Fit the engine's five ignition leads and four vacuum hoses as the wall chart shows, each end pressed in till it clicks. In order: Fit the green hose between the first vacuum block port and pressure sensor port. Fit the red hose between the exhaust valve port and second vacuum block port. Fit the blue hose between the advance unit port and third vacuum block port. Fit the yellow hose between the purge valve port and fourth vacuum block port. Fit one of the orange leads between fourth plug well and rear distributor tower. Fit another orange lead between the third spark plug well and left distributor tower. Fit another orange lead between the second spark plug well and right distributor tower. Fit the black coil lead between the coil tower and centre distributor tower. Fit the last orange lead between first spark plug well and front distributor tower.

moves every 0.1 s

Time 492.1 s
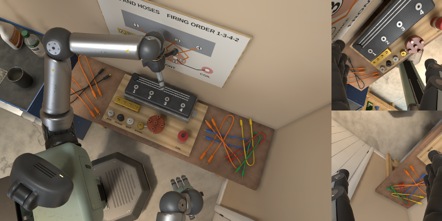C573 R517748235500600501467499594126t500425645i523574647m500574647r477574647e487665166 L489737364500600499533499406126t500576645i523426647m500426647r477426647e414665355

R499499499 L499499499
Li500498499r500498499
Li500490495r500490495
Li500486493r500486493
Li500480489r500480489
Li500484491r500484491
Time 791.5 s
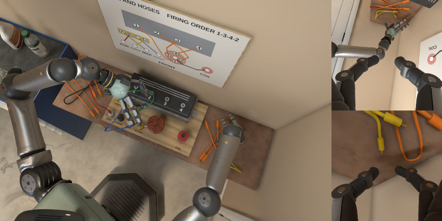C573 R592806309532593518456498590026t500478645i523602630m500521646r477603629e534725232 L479714325573564477522510597026t500523645i523398629m500479646r477398630e360704334

R500499496
hold
hold
hold
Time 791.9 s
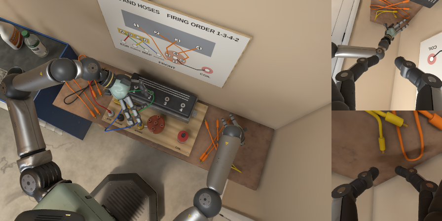C573 R593806309532593518455498590026t500478645i523602630m500521646r477603629e534725231 L479714325573564477522510597026t500523645i523398629m500479646r477398630e360704334

R501511496501501498500t500501500i500501499
R502522495502501497500m500499500
R502525495502501497500t500508498i500499500m500487496r500497502
R501522496502501497500t500501500i500501499m500499500r500500501
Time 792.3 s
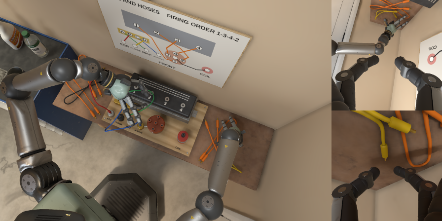C573 R594815308536591519457498590018t500481644i523600632m500516645r477601630e536729229 L479714325573564477522510597026t500523645i523398629m500479646r477398630e360704334

R500519497501501498500t500504499m500495499
R499516498t500498501i500503498m500504502r500502499
R499512498i500504496
R499510498i500503497
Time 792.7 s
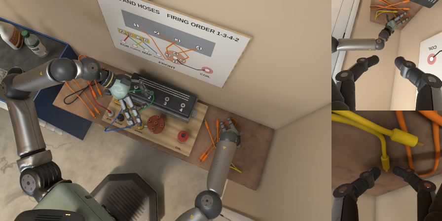C573 R594822307537591519457498590020t500480645i523601630m500518646r477603629e536733229 L479714325573564477522510597026t500523645i523398629m500479646r477398630e360704334

R500508498i500502498
R499507498
R499504498
hold
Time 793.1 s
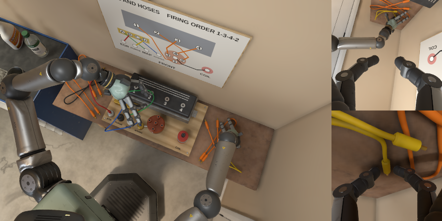C573 R594823307538591520458498591021t500480645i523603629m500518647r477603629e536735229 L478714325573564477522510597026t500523645i523398629m500479646r477398630e360704334

hold
R497503497t500501500m500498500
R495503497t500504500m500495500
hold
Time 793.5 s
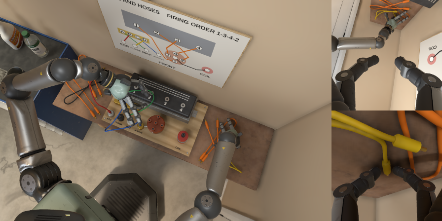C573 R594823307538590519457498590017t500481644i523603629m500516647r477603629e536735229 L479714325573564477522510597026t500523645i523398629m500479646r477398630e360704334

Rm500495500
Rt500504501m500495500
Rm500495500
Rt500504500m500495500
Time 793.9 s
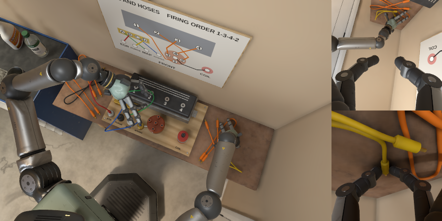C573 R593823307538590519458498591010t500483645i523603629m500511647r477603629e536734229 L479714325573564477522510597026t500523645i523398629m500479646r477398630e360704334

Rt500506500m500495500
Rm500499500
R498502499t500505498i500499501m500493497r500499501
R498501499t500509496i500494505m500485493r500496503
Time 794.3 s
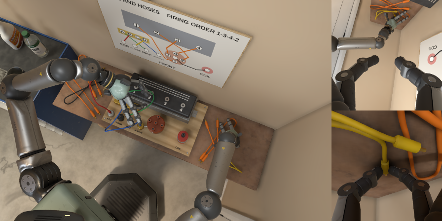C573 R593823307538591519457498591007t500485646i523602629m500510647r477602630e536734229 L479714325573564477522510597026t500523645i523398629m500479646r477398630e360704334

Rt500513494m500479489r500493506
Ri500494505m500481490
R498500498t500513494i500494505m500481490r500494505
Ri500494505r500494505
